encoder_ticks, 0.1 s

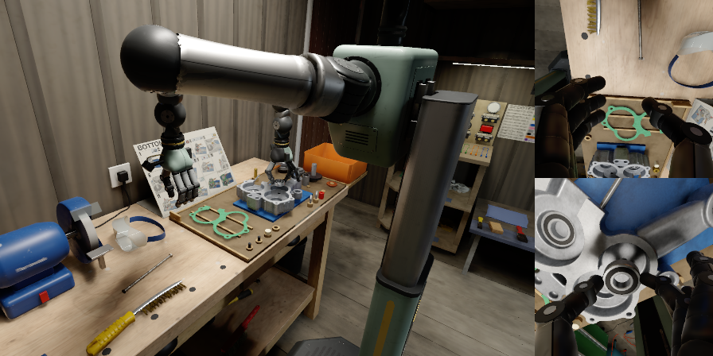R joints 93 27 -116 112 -67 -7 -70, 433 -116 127, -1 -1 -100, -44 -90 1, 41, tips 0 -33 145, 23 78 145, 0 26 147, -23 78 145. L joints 113 66 -121 115 -77 4 -43, 451 371 232, -1 0 -100, 100 -1 -1, 42, tips 0 31 144, 23 -30 146, 0 -29 146, -23 -29 146. Torso joints 918. Base. Camera -198 833 632, 54 -74 -40, -80 -60 4
3102,2356,732,3325,1287,1973,1247,41,0,-33,145,23,78,145,0,26,147,-23,78,145,3333,2795,671,3352,1168,2099,1554,42,0,31,144,23,-30,146,0,-29,146,-23,-29,146,918,0,0,2048

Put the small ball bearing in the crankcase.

3097,2318,738,3330,1282,1965,1078,27,0,-24,143,23,78,145,0,13,143,-23,78,145,3329,2796,676,3352,1168,2097,1554,42,0,31,144,23,-29,146,0,-29,146,-23,-29,146,919,0,0,2048
